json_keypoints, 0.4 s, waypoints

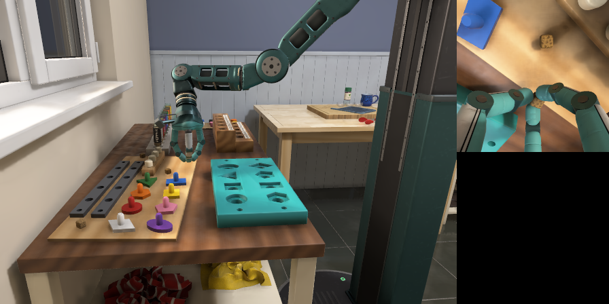R 540 -70 848, 0 0 -100, 9 -100 0, 9, tips 0 -9 149, 12 7 151, -14 8 152. Base. Camera 517 827 1154, -10 -95 -31, -99 11 1
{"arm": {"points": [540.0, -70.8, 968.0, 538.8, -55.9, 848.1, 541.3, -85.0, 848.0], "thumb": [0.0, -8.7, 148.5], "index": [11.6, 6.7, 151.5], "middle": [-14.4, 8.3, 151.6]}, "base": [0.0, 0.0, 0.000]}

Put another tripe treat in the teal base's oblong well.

{"arm": {"points": [425.7, 38.9, 986.6, 425.9, 49.3, 866.6, 426.5, 29.3, 866.6], "thumb": [0.0, -8.1, 148.5], "index": [3.0, 1.8, 147.1], "middle": [-4.3, 2.8, 146.3]}, "base": [0.1, 0.0, 0.000]}
